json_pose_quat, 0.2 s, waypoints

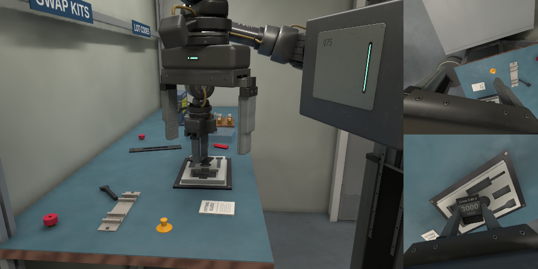R 437 -180 60, 0 0 -100, -56 -83 0, 47. L 501 221 236, 0 0 -100, 70 -71 0, 110. Base. Camera 572 585 344, -17 -95 -27, -98 18 -2
{"right": {"position": [0.437, -0.180, 0.060], "rotation": [0.001, 0.956, -0.292, 0.000], "gripper": 0.047}, "left": {"position": [0.501, 0.221, 0.236], "rotation": [0.001, 0.926, 0.379, 0.002], "gripper": 0.110}, "base": [0.000, 0.000, 0.000]}

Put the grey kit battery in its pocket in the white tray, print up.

{"right": {"position": [0.436, -0.154, 0.059], "rotation": [-0.001, 0.985, -0.175, 0.001], "gripper": 0.045}, "left": {"position": [0.501, 0.220, 0.236]}}
